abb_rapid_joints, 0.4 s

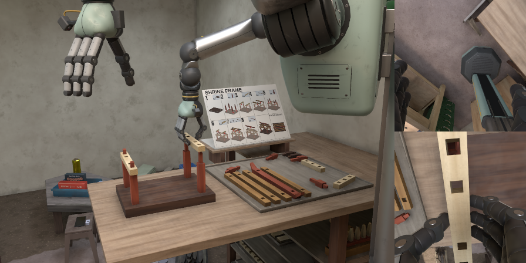R joints 96 41 -113 89 -70 5 91, 570 -271 207, 1 1 -100, 67 74 2, 21, tips 0 -20 144, 23 18 147, 0 18 146, -23 18 147. L joints -15 137 28 121 -67 41 -121, 429 316 485, 0 0 -100, 0 -100 0, 126, tips 0 76 145, 23 -74 147, 0 -74 147, -23 -74 147. Torso joints 926. Base. Camera -62 863 559, 46 -86 -24, -89 -46 -3
T_ROB_R: MoveAbsJ [96.3,41.0,-113.4,89.3,-69.7,4.8,90.6], vmax, fine, tool0;
T_ROB_R: g_MoveTo 20.8;
T_ROB_R: Set_thumb [0.0,-20.2,144.4];
T_ROB_R: Set_index [23.0,18.2,146.5];
T_ROB_R: Set_middle [0.0,18.3,146.3];
T_ROB_R: Set_ring [-23.0,18.1,146.6];
T_ROB_L: MoveAbsJ [-14.7,137.5,28.4,121.3,-66.8,40.8,-121.4], vmax, fine, tool0;
T_ROB_L: g_MoveTo 126.1;
T_ROB_L: Set_thumb [0.0,75.7,144.9];
T_ROB_L: Set_index [23.0,-74.1,146.5];
T_ROB_L: Set_middle [0.0,-74.1,146.5];
T_ROB_L: Set_ring [-23.0,-74.1,146.5];
Set_torso [925.9];
Set_base [0.0,0.0,0.0];

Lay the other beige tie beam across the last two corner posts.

T_ROB_R: MoveAbsJ [95.8,41.9,-113.1,90.6,-69.0,4.2,90.9], vmax, fine, tool0;
T_ROB_R: g_MoveTo 6.2;
T_ROB_R: Set_thumb [0.0,-4.1,138.4];
T_ROB_R: Set_index [23.0,8.4,143.5];
T_ROB_R: Set_middle [0.0,9.6,143.8];
T_ROB_R: Set_ring [-23.0,8.3,143.6];
Set_base [0.1,0.0,0.0];
